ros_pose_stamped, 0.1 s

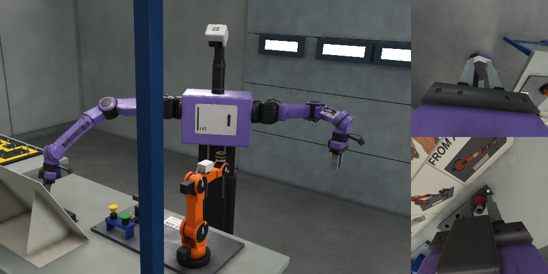R 307 -785 86, 13 -23 -97, -86 -51 0, 34. L 247 550 290, 0 -1 -100, 82 -57 1, 26. Base. Camera 1896 97 925, -95 -8 -31, -9 100 3
right_pose: {position: {x: 0.3069, y: -0.7850, z: 0.0856}, orientation: {x: 0.862, y: -0.490, z: 0.114, w: 0.066}}
right_gripper: {position: 0.0337}
left_pose: {position: {x: 0.2467, y: 0.5499, z: 0.2904}, orientation: {x: 0.887, y: 0.462, z: 0.000, w: 0.003}}
left_gripper: {position: 0.0255}
base: {forward: 0.0000, left: 0.0000, turn_left: 0.000}

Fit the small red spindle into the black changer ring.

right_pose: {position: {x: 0.3065, y: -0.7841, z: 0.0855}, orientation: {x: 0.862, y: -0.490, z: 0.114, w: 0.066}}
right_gripper: {position: 0.0000}
left_pose: {position: {x: 0.2466, y: 0.5500, z: 0.2903}, orientation: {x: 0.887, y: 0.462, z: 0.000, w: 0.003}}
